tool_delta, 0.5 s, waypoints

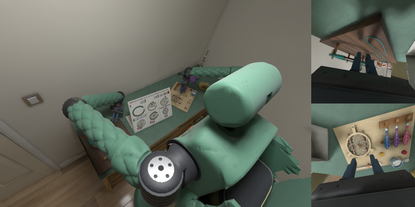R 432 959 1043, 0 100 0, 48 1 88, 41. L -181 1057 649, -10 64 -76, 100 6 -8, 15. Base. Camera 1130, 12 76 64, 99 -16 0

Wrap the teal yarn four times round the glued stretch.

R500501501500500500500 L489529510474550463500 B500500500
